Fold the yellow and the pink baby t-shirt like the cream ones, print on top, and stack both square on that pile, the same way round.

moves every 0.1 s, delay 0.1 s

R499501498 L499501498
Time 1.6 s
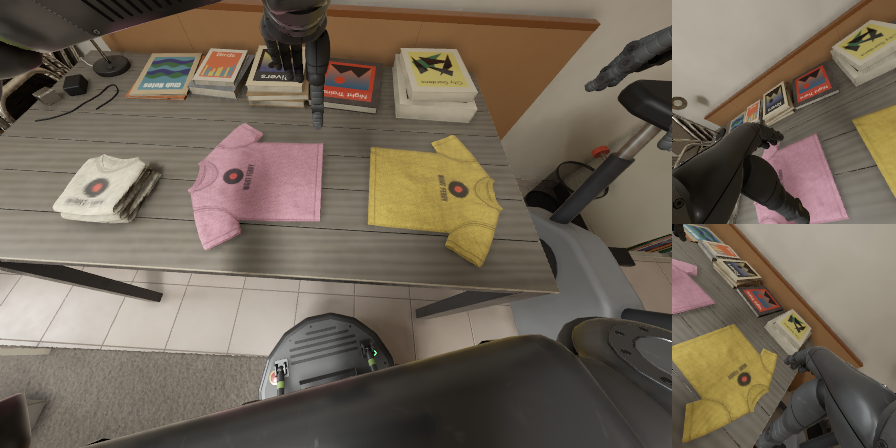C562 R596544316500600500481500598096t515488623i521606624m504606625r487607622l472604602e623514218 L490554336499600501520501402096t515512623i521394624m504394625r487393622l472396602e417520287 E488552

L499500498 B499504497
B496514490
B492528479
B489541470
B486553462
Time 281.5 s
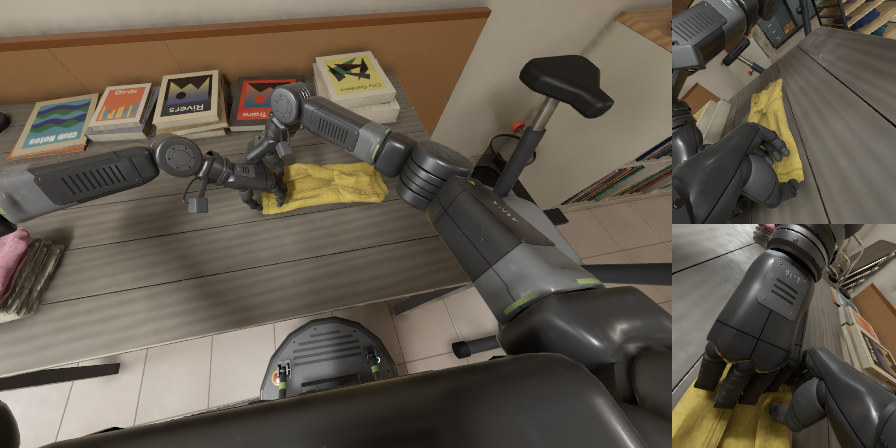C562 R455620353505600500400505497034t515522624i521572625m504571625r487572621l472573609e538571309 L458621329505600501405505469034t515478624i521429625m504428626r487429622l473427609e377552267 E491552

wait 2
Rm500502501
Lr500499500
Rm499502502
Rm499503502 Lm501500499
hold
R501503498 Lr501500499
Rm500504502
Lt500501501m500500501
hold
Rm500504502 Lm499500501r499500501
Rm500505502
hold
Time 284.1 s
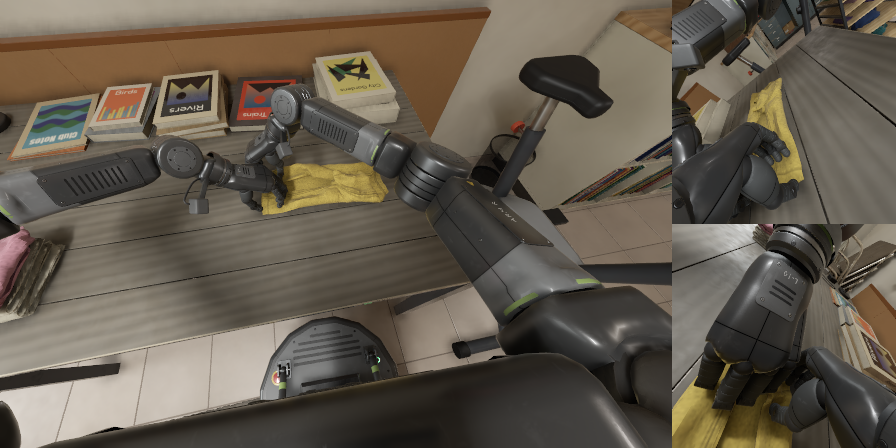C562 R455620353504600500400504497035t515522624i521572625m504571625r487572621l472573609e538572309 L458621330505600502405505469034t515478624i521429626m504429625r488428622l473427609e377553268 E491552

R504503498m500495500r500496500l500495500 L502501499t500497501i500506500m500504501r500505500l500505500
R505503498t500504500i500496500m500495500r500496500l500495500 L502501499t500497501i500507500m500505500r500505500l500505500
R505503498t500504500m500496500r500496500l500495500 L502502500t500497501i500507500m500505500r500505500l500505500
R504502498t500504500i500496500m500496500r500496500l500495500 L503502500t500495500i500507500m500505500r500505500l500505500
R504502498t500504500i500496500m500496501r500496500l500496500 L502502499t500494500i500508499m500505500r500505500l500505500
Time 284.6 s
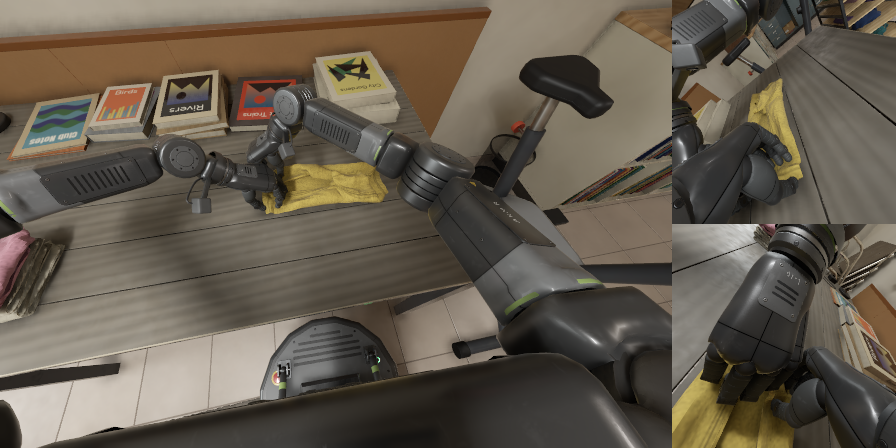C562 R456621353505600500400505497020t515529624i521565625m504564624r487565621l472564609e539572309 L459621330505600502405505469020t515474625i521440626m504437625r487437622l473435609e378553269 E491552

R504502498t500504500i500496500r500496500l500496500 L502502499t500494499i500508499m500505500r500505500l500505500
R505502498t500504500i500496500m500496500r500496500l500496500 L502502499t500494500i500507499m500505500r500505500l500505500
R505502498t500504500i500496500m500496500r500496500l501496500e503499501 L503502500t500494500i500507499m500505500r500505500l500506500
R505502499t500504500i500496500m500496500r500496500l501496500 L502502500t500494500i500506499m500505500r500505500l500506500
R504502499t500505500i500495500m500496501r500496500l500496500 L502502499t500492500m500505500r500505500l500506500
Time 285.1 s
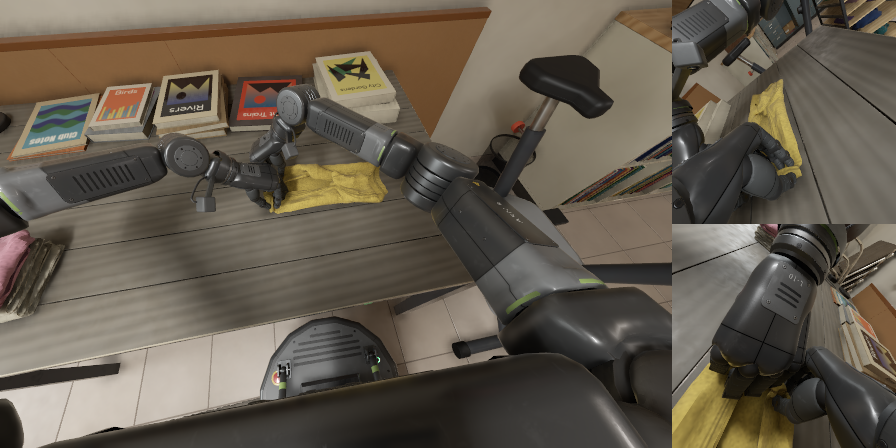C562 R458621353505600500400505497010t515534624i521560625m504558625r487559621l472558609e542571310 L461621331505600502405505469006t515468625i521449626m504445625r488445622l472444609e379553270 E491552

R504502499t500505500i500495500m500496500r500496500l500496500 L502502499t500496499m500505500r500505500l500506500
Rt500505500i500495500m500495500r500496500l500496500 Lm500506500r500505500
R502503498t500507500i500494500m500494500r500495500l500496500 Lt500494498i499502499m500504499r500505500
Rt499508499i500493499r500495500l500496500 Lt502479494i499508497m501503498
Rt499504499i500492498r500495500l500496500 Lt504465487i498515494m501506496
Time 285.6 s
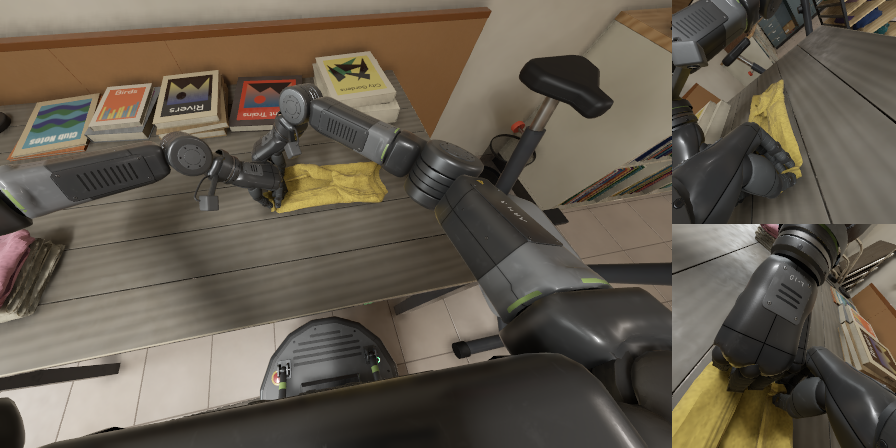C562 R459620353505600500400505497003t515537626i522556627m504554626r487552621l472552609e542571310 L462621331505600502405505469003t515468625i521450626m504450626r487452622l472451610e380553271 E491552

Rt500512496i499492497m500496498r500495500 Lt505457479i497521490m501509494
Rt502526490i498486495m500492496
Rt504539482i497480491m501489494
Rt505541479i497477490m501488494
Ri497477489
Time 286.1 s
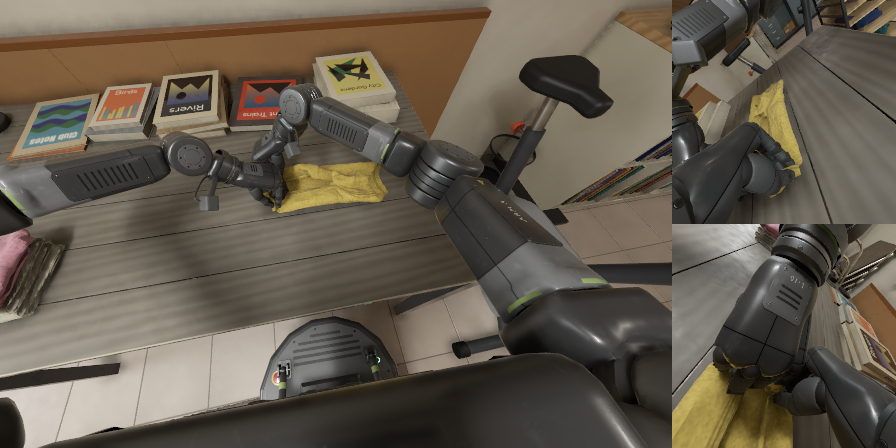C562 R459620353505600500400505497000t515540625i522554627m504553626r487547621l472549609e542571310 L462621331505600502405505469000t515464625i522449626m504448626r487452622l472451610e380553271 E491552

Rt505539479
hold
Ri497476489
Lt505459479i496523489m501512494
hold
R501502499 L500501498
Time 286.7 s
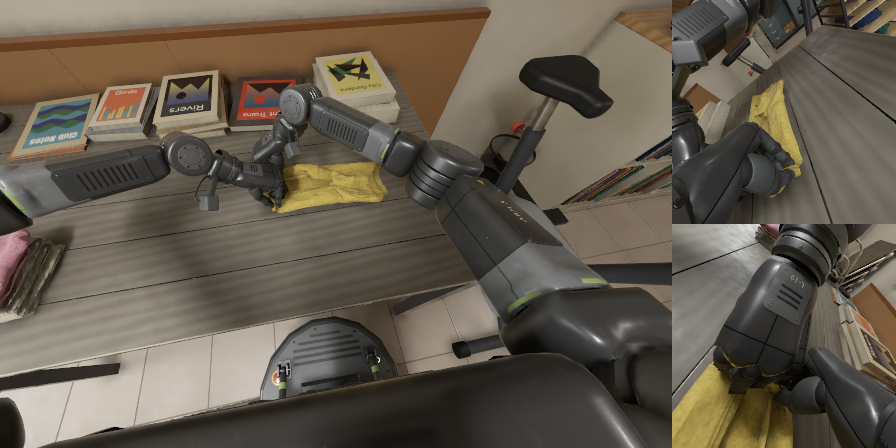C562 R459620353505600500400505497000t515541625i522554627m502552626r487547621l472549609e542571310 L462621331505600502405505469000t515464625i522449626m502448626r487452622l472451610e379553271 E491552

R501499499500500500500 L500499498500500501500t505458479
R502495499500500502500 L501495497499501502500
R503490499500500503500 L503490497499500503500
R504487499500500504500 L505486498499500504500i496524488m504512494e515487516
R505484499500500504500 L506483498499500504500e517485518
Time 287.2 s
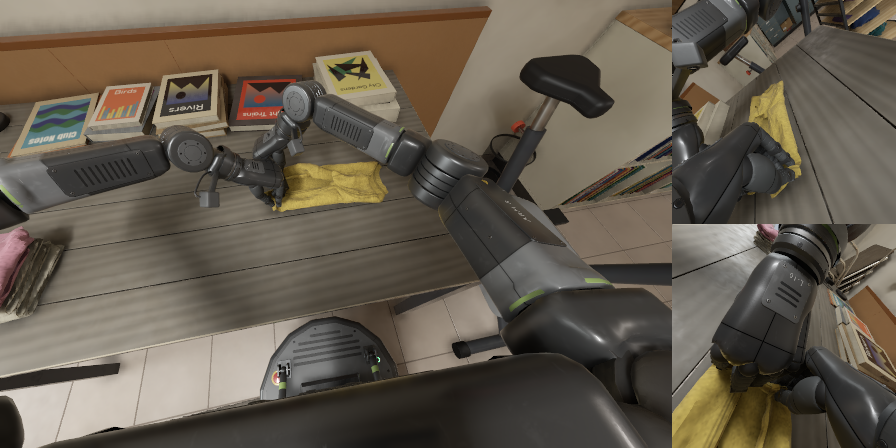C562 R460617353501600500400501497000t515542625i522555627m502551626r487547621l472549609e545571310 L463617330501600500405501469000t515463626i522449626m502448626r487453622l472451609e381549272 E491552

R507484499500500504500 L506483499499500504500
R507485499500500503500 L507486499499500504500
R507487500500500503500 L506488499499500503500
R505490499 L505491499499500502500
R504494499500500501500 L503494499
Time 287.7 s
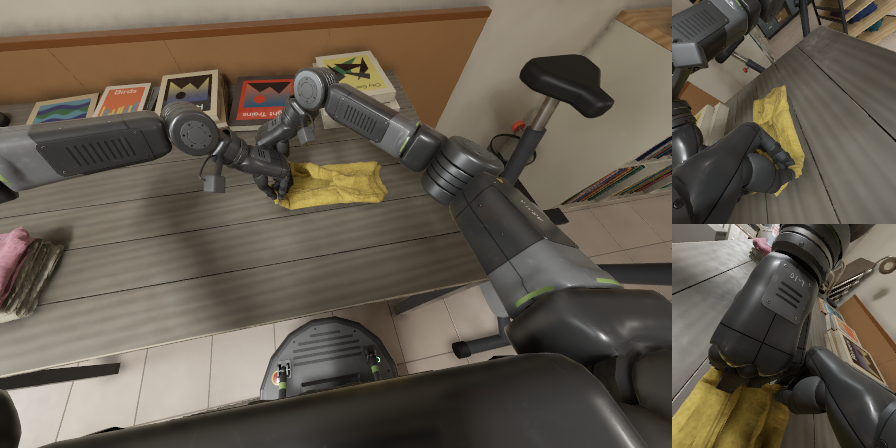C562 R463610353495600500400495497000t515542625i522555627m502551626r487547621l472548609e550570310 L466610331495600499405495469000t515463626i522449626m507448626r487453622l472451609e384543275 E491552

hold
hold
hold
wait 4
R502497499 L501498499500500501500
R506493499500500501500 L504494499
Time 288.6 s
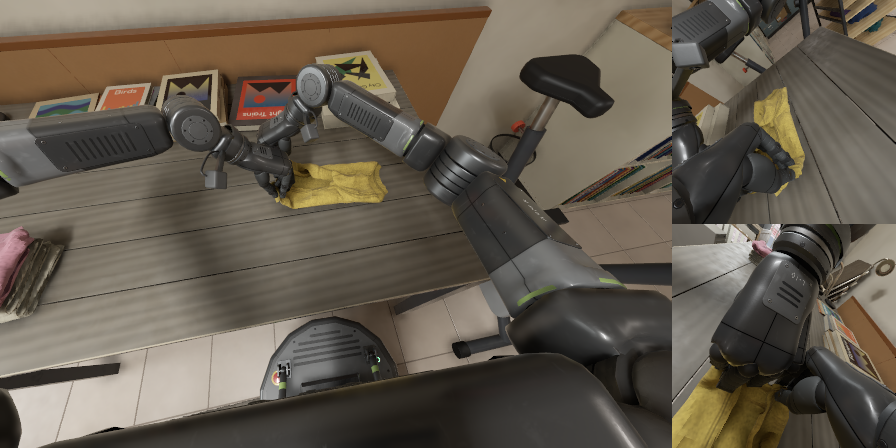C562 R464609354495600500400495497000t515542625i522555627m502551626r487547621l472548609e551570310 L467609331495600498405494469000t515463626i522449626m507448626r487453622l472451609e385542275 E491552

R510488500500500503500 L509490500499500502500
R514487500500500504500 L513487500499500503500
R516485500500500504500 L517485501499500504500
R519485501500500504500 L519485501499500504500
R520487501500500503500 L519487501499500504500e534489523
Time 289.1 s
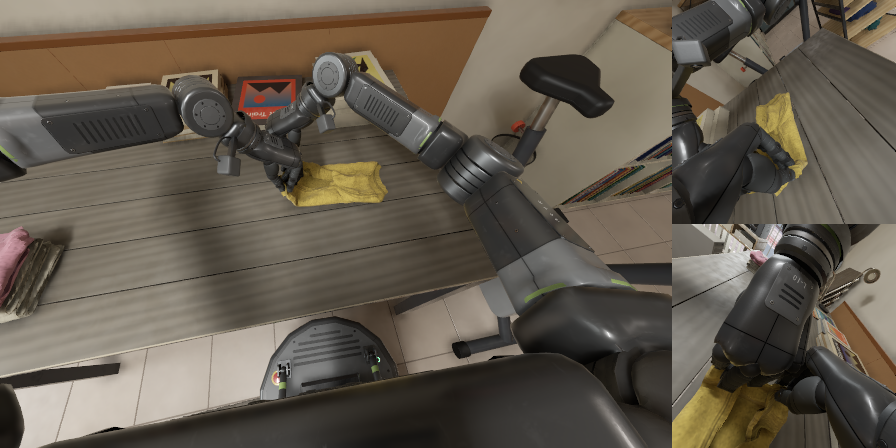C562 R471602355489599500401489497000t515542625i522555627m502551626r487547621l472548609e559570310 L474602332490599497405489469000t515463626i522449626m507448626r487453622l472451609e391537280 E491552

R521489501500500503500 L520489501499500504500
R522491501500500503500 L521491501499500504500
R523493501500500504500 L523493501499500504500
R523493501500500504500e519502496 L524493502499500503500
R524494502500500503500 L524494502499500503500
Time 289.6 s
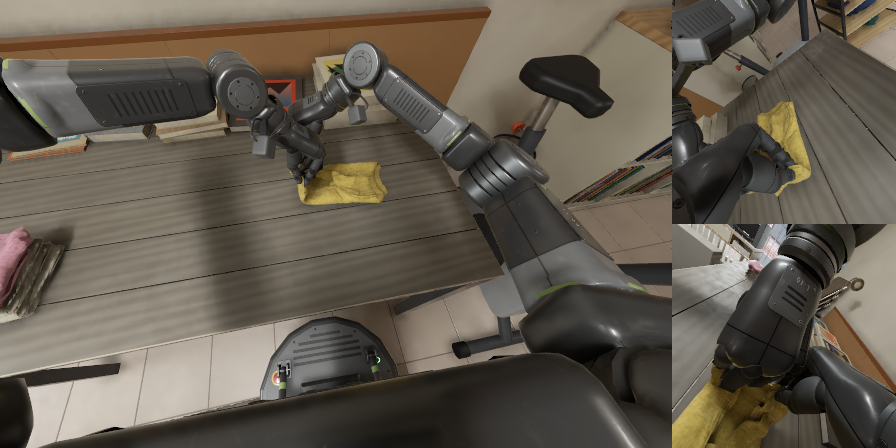C562 R481598356483598500402483497000t515542625i522555627m502551626r487547621l472548609e567570308 L483598333483598495406482470000t515463626i522449626m507448626r487453622l472451609e400532286 E491552

R524495502500500503500 L524496502499500503500
R524497501500500503500t505537480 L524498501499500503500
R524500501499500503500 L524500501499500503500e543500516
R524502502499500504500 L524502501499500504500e544503515
R524505502500500504500m503489494 L524505502500500504500e545505514
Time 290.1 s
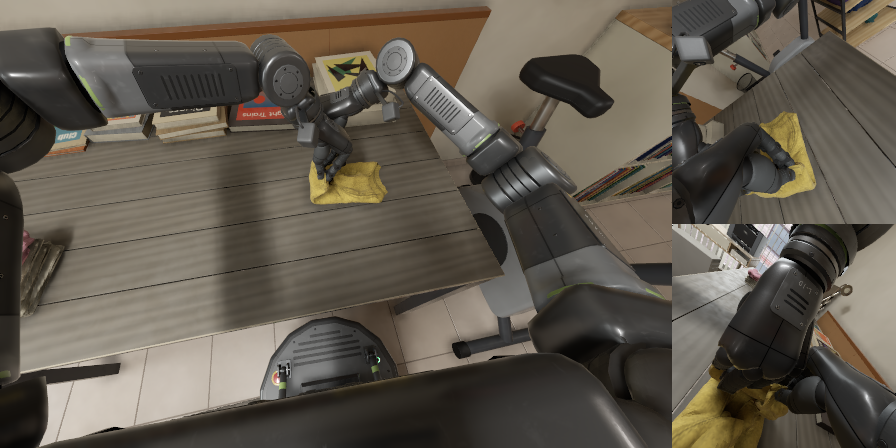C562 R493596357477597499403477497000t515543625i522555627m502551626r487547621l472548609e577571305 L496597335478597492407477471000t515463626i522449626m507448626r487453622l472451609e413530291 E491552

R524508501500500503500 L524508501499500503500
R523510501500500503500 L523510501499500503500
R522511501500500503500 L522511500499500503500
R521513501500500503500 L521513500500500503500
R520513501500500503500 L519514500500500503500e539527508
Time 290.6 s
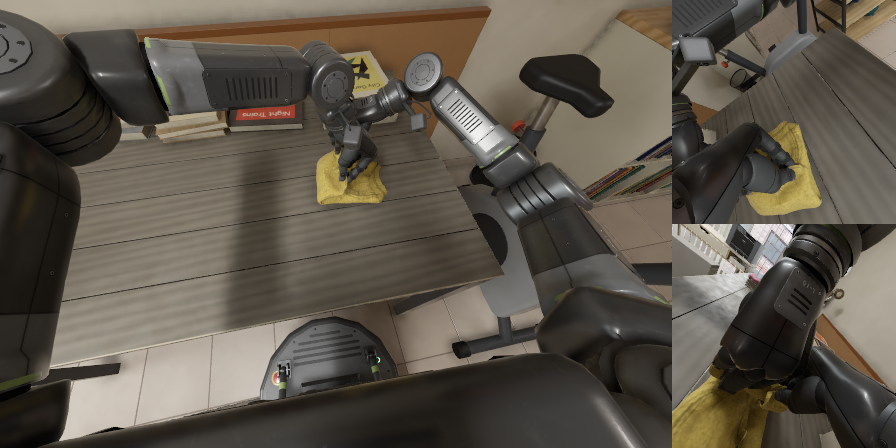C562 R506601359470595499405470497000t515543625i522555627m502551626r487547621l472548609e586576300 L509601336472595491409470471000t515463626i522449626m507448626r487453622l472451609e430531296 E491552

R518515501500500502500 L518515500500500503500e537533507
R517516501500500502500 L516517500499499502500e536536506
R514518500 L514518500e535533504
R512516500500500501500 L511518499500500501500e533531502
R509514499 L508515498e529527500
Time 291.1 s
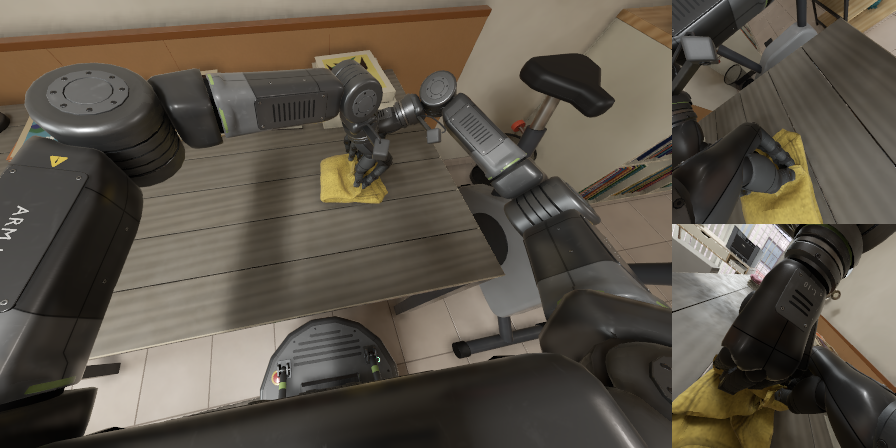C562 R514609360467594499406467497000t515543625i522555627m502551626r487547621l472548609e589580296 L517609337468594489410467471000t515463626i522449626m507448626r487453622l472451609e439543298 E491552

R506511499 L505512498500500501500e526523499
R502506499 Le523516499
R500502499
L498500498
hold
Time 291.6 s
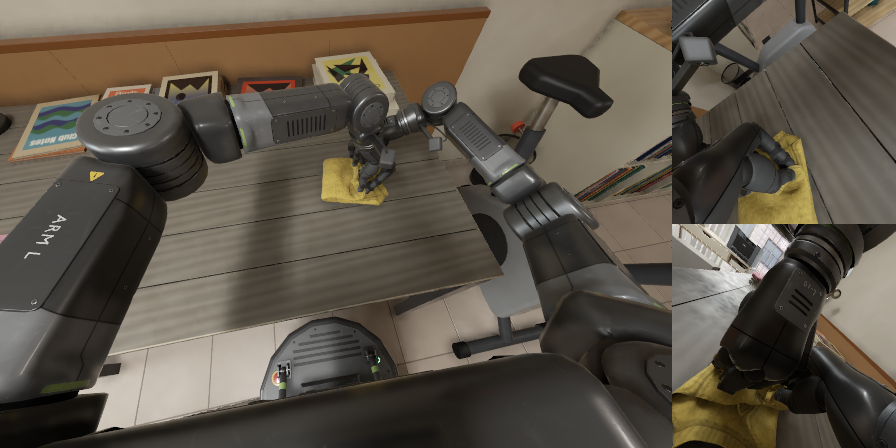C562 R516613360466594499406466497000t515543625i522555627m502551626r487547621l472548609e589581295 L519612337467594489411466471000t515463626i522449626m507448626r487453622l472451609e442548298 E491552

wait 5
R499501499500500504500 L500502497499500503500
R500502499500501507500 L502503497498500507500
R500504499500501509500 L504504497498500509500e542513496
R500504498500500508500 L503504496498500508500e541514495
R499503498500500505500 L500503495498500505500e533513495
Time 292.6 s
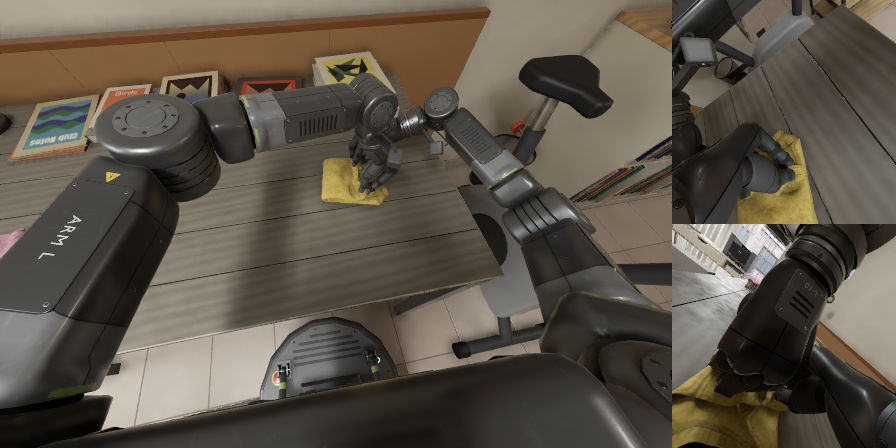C562 R516613360458591499410458497000t515543625i522555627m502551626r487547621l472548609e589584293 L520613337459590487414457472000t515463626i522449626m507448626r487453622l472451609e449550297 E491552

Le526507496
L498501497
hold
hold
R500500499500500499500t504533483i497477490m502491495r500502500l500502500 L499500497501500499500t504462481i497521490m498512494r500499500l500499500
